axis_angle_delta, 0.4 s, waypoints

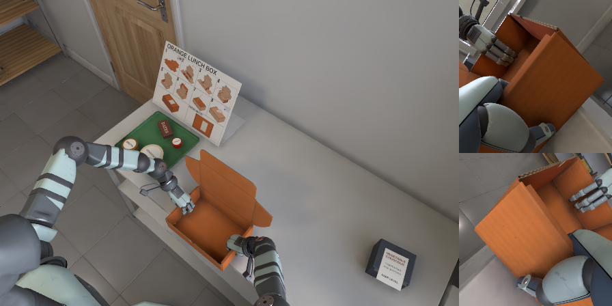R 501 -106 15, 1 -2 -100, -5 100 -2, 3, tips 14 33 104, 17 48 105, 3 48 104, -10 48 101. L 498 145 23, 0 -10 -99, 0 99 -10, 4, tips 15 -32 103, 21 -47 105, 4 -48 104, -10 -49 101. Base. Camera 199 -331 1166, 44 37 -82, 64 -77 0

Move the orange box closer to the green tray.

right position: -0.1 -0.2 -0.5; rotation: -0.80 0.43 -0.43 0.4; gripper: 0.0; thumb: 0.5 3.7 -2.5; index: -0.1 -2.5 -1.4; middle: 0.1 -0.9 -0.4; ring: 0.1 -0.6 -0.3
left position: -0.1 0.0 -1.4; rotation: -0.89 0.46 0.02 1.4; gripper: 0.0; thumb: -0.1 -0.9 -0.3; index: -0.4 0.9 -0.3; middle: 0.0 0.2 -0.1; ring: 0.0 0.0 0.1
base: 0.0 0.0 0.0
